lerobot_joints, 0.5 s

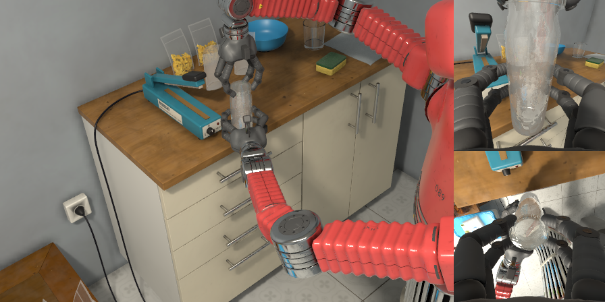R joints 106 60 -81 91 -85 106 -2, 533 -396 1007, 0 0 -100, -83 -56 0, 31, tips 19 -24 145, 18 24 145, -18 28 146, -18 -29 146. L joints 77 -13 -99 59 -105 -14 -90, 534 -395 910, 25 -97 0, -97 -25 0, 50, tips 18 34 146, 18 -32 146, -18 -32 146, -18 33 146. Torso joints 347. Camera 368 852 1794, 13 -77 -62, -99 -11 -7
{"right_j1.pos": 105.8, "right_j2.pos": 60.2, "right_j3.pos": -81.4, "right_j4.pos": 90.9, "right_j5.pos": -85.2, "right_j6.pos": 106.2, "right_j7.pos": -2.2, "right_grip.pos": 25, "right_thumb_x.pos": 18.8, "right_thumb_y.pos": -23.7, "right_thumb_z.pos": 145.5, "right_index_x.pos": 18.4, "right_index_y.pos": 23.7, "right_index_z.pos": 144.9, "right_middle_x.pos": -18.4, "right_middle_y.pos": 28.4, "right_middle_z.pos": 145.7, "right_ring_x.pos": -18.4, "right_ring_y.pos": -29.3, "right_ring_z.pos": 146.1, "left_j1.pos": 76.7, "left_j2.pos": -13.2, "left_j3.pos": -98.9, "left_j4.pos": 59.0, "left_j5.pos": -104.7, "left_j6.pos": -13.5, "left_j7.pos": -90.2, "left_grip.pos": 39, "left_thumb_x.pos": 18.4, "left_thumb_y.pos": 33.8, "left_thumb_z.pos": 145.6, "left_index_x.pos": 18.4, "left_index_y.pos": -32.0, "left_index_z.pos": 145.7, "left_middle_x.pos": -18.4, "left_middle_y.pos": -32.4, "left_middle_z.pos": 145.8, "left_ring_x.pos": -18.4, "left_ring_y.pos": 33.4, "left_ring_z.pos": 145.7, "t1.pos": 346.8}

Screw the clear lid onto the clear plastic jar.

{"right_j1.pos": 106.3, "right_j2.pos": 60.4, "right_j3.pos": -82.6, "right_j4.pos": 91.0, "right_j5.pos": -84.5, "right_j6.pos": 105.5, "right_j7.pos": 61.8, "right_grip.pos": 13, "right_thumb_x.pos": 17.7, "right_thumb_y.pos": 1.1, "right_thumb_z.pos": 135.5, "right_index_x.pos": 19.4, "right_index_y.pos": -11.3, "right_index_z.pos": 128.9, "right_middle_x.pos": -17.4, "right_middle_y.pos": -10.6, "right_middle_z.pos": 127.7, "right_ring_x.pos": -17.4, "right_ring_y.pos": 11.5, "right_ring_z.pos": 128.1, "left_j1.pos": 76.8, "left_j2.pos": -13.4, "left_j3.pos": -98.8, "left_j4.pos": 58.9, "left_j5.pos": -104.6, "left_j6.pos": -13.1, "left_j7.pos": -90.4, "left_grip.pos": 28, "left_thumb_x.pos": 18.4, "left_thumb_y.pos": 5.9, "left_thumb_z.pos": 136.8, "left_index_x.pos": 18.4, "left_index_y.pos": 7.5, "left_index_z.pos": 129.8, "left_middle_x.pos": -18.4, "left_middle_y.pos": 7.1, "left_middle_z.pos": 129.8, "left_ring_x.pos": -18.4, "left_ring_y.pos": -6.0, "left_ring_z.pos": 130.6, "t1.pos": 346.9}
